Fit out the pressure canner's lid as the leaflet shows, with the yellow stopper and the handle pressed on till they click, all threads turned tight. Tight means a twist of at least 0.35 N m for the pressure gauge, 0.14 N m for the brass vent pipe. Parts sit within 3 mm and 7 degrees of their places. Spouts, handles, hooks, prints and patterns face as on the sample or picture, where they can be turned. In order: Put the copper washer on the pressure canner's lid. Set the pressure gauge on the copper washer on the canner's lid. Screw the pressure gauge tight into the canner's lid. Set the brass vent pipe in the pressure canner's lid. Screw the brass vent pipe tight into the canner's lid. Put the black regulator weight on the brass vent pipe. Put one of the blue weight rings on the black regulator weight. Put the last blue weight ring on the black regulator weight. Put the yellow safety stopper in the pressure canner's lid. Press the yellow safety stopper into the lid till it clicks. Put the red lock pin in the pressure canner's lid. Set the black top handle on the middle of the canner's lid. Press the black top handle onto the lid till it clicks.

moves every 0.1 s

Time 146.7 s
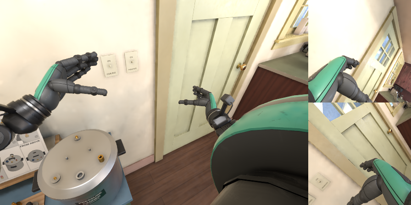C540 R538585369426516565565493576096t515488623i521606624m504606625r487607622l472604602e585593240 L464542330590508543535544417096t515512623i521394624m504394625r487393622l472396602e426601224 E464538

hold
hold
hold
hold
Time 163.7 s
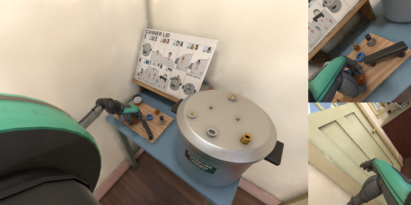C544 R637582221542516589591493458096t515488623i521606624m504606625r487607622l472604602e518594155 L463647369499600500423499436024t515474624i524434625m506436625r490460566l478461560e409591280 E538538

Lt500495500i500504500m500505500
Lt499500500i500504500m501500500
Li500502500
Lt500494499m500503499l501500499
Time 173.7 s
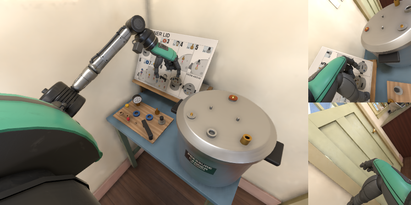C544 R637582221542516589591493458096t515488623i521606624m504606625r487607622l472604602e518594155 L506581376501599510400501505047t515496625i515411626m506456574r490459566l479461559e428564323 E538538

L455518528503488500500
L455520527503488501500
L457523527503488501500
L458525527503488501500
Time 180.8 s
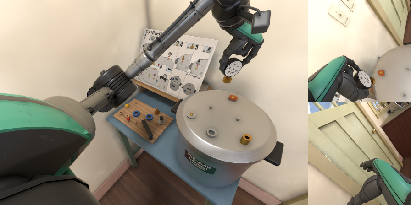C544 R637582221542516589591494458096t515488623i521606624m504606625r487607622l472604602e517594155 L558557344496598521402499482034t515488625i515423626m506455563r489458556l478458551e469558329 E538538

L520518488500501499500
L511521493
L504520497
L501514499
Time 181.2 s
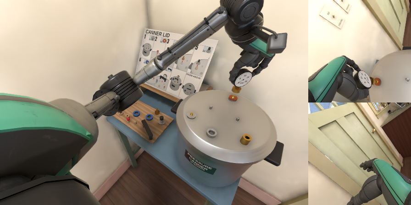C544 R637582221542516589591493458096t515488623i521606624m504606625r487607622l472604602e518594155 L564565340496598521402500482034t515488625i515423626m506455563r489458556l478458551e471562327 E538538

hold
L499501500
hold
hold
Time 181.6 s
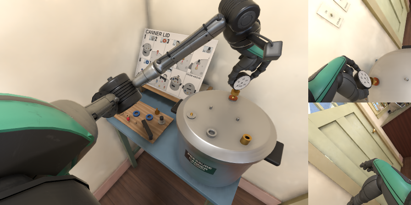C544 R637582221542516589591493458096t515488623i521606624m504606625r487607622l472604602e518594155 L564566340497598521402500483034t515488625i515423626m506455563r489458556l478458551e471563327 E538538

L500499500
hold
L500502499
L499504498501499500500
L499505498
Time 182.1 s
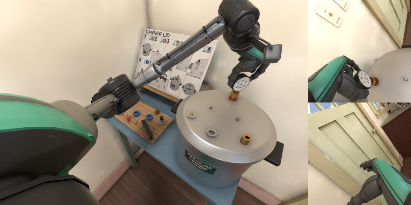C544 R637582221542516589591493458096t515488623i521606624m504606625r487607622l472604602e518594155 L564568340496598521402500482034t515488625i515423626m506455563r489458556l478458551e470563327 E538538

L500504499
L500504500
L500503500
L500502500
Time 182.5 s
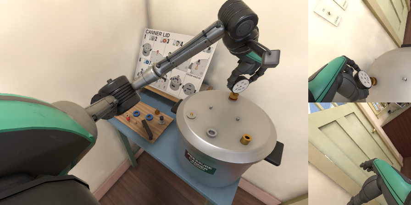C544 R637582221542516589591493458096t515488623i521606624m504606625r487607622l472604602e518594155 L564569340496598522402500482034t515488625i516423626m506455563r489458556l478458551e470564327 E538538

hold
hold
L499500500500515500500
L498500500500531500500
L498501501499543500500
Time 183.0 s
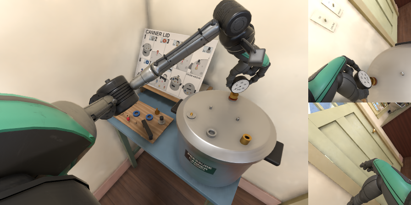C544 R637582221542516589591494458096t515488623i521606624m504606625r487607622l472604602e518594155 L564570340501598522400500502034t515488625i515423626m506455563r489458556l478458551e468564327 E538538

L498501501499548500500
L498501501500546500500
L498501502500539500500
L499500501500523500500
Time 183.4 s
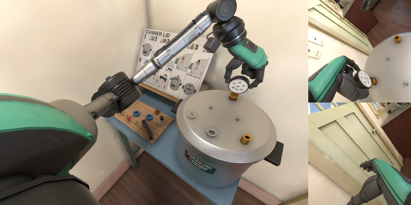C544 R637582221542516589591493458096t515488623i521606624m504606625r487607622l472604602e518594155 L564570340513598517420500560034t516488625i515423626m506455563r489458556l478458551e471562328 E538538

L500500501499509500500t499478496r500499499
hold
hold
L501500501496499504500t499484498i501516497
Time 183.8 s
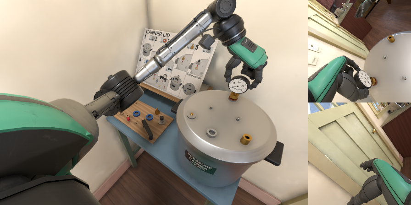C544 R637582221542516589591493458096t515488623i521606624m504606625r487607622l472604602e518594155 L564570340514598515425500566034t516488624i515423626m506455563r490457556l478458551e472561328 E538538

L502499502492499508500t500495500i501506500
L502498502489499510500t500501500i500499500
L502498502490499509500t500501500i500499500
L501497501494498506500t500502500i500498500
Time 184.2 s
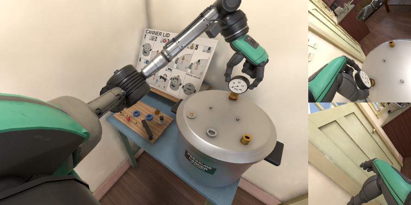C544 R637582221542516589591493458096t515488623i521606624m504606625r487607622l472604602e518594155 L564569340501600502424500565036t516490624i516421626m506455563r490457556l478458551e479557327 E538538

L500497501498498502500t500502500i500498500
L502498503500495500500t500505500i500493500m500500502r500501501l500501501
L504499508500492500500t500507500i500491500m500501506r500502503l500500503
L504499512500491500500t500505500m500500506r500502507l500501503
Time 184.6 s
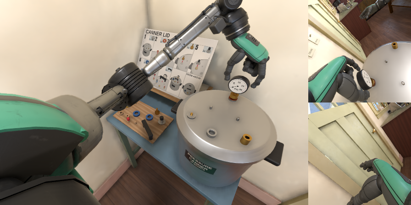C544 R637582221542516589591493458096t515488623i521606624m504606625r487607622l472604602e518594155 L565569341499600500420499559043t515494625i515415626m506456565r490458557l478459552e480555327 E538538

L501499513500491500500t500502500m500500506r500500505l501502504
L493500511500491500500m500500505r500501503l501502505
L488500507501491500500m500501505r500500502l500500503
L488500497501491500500r500500502l500500503
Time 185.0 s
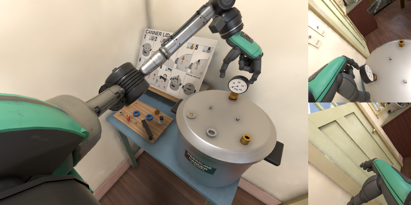C544 R637582221542516589591493458096t515488623i521606624m504606625r487607622l472604602e518594155 L563569346499600500413499548047t515496625i516411626m506456573r490459563l478461557e476556328 E538538

L491499487500491500500r500500502
L490500481500491500500r500500502
L487500479500492500500l501500501
L490499485500495500500i500500499
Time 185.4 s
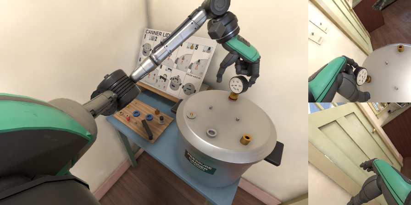C544 R637582221542516589591494458096t515488623i521606624m504606625r487607622l472604602e517594154 L558569339500600501407499537047t516496625i515410626m506457574r490459565l478461559e469561328 E538538

L495499494r500501501
hold
hold
L490500496500497500500i500502500
